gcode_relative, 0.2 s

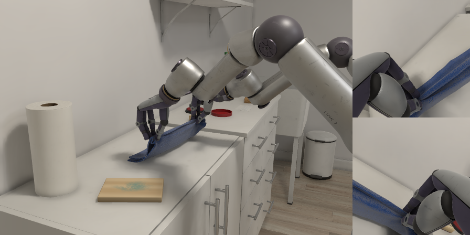R 731 68 92, 40 6 -91, 90 14 40, 2, tips 16 37 137, 23 56 138, 6 56 139, -12 52 134. L 685 310 93, 11 2 -99, -98 -16 -11, 1, tips 18 -33 136, 22 -52 137, 6 -50 137, -12 -52 134. Camera -118 957 422, 71 -66 -26, -68 -73 0

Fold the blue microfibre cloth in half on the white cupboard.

T1 G91 G1 X-27.5 Y-4.3 Z-22.9 A-0.4 B3.3 C0.4 S0.0
T2 G91 G1 X-27.5 Y-4.5 Z-22.7 A1.0 B0.3 C1.1 S0.0
